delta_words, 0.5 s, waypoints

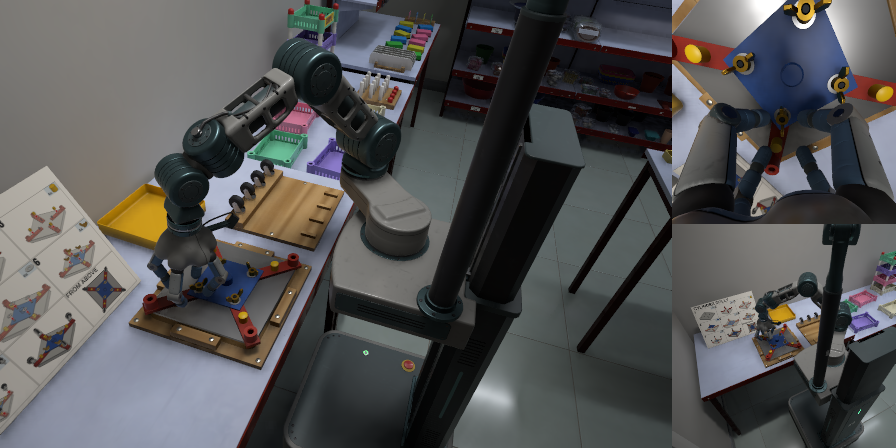R -240 694 615, -8 100 0, -11 -1 -99, 57, tips 0 -38 157, 37 0 157, 0 38 158, -38 0 158. Base. Camera 754, 6 63 77, 100 -9 0

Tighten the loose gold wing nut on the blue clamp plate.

R right 15 down 10 away 14 tipnear 1 cw 6 tipright 4 open 1i501500500m500501500r500500500
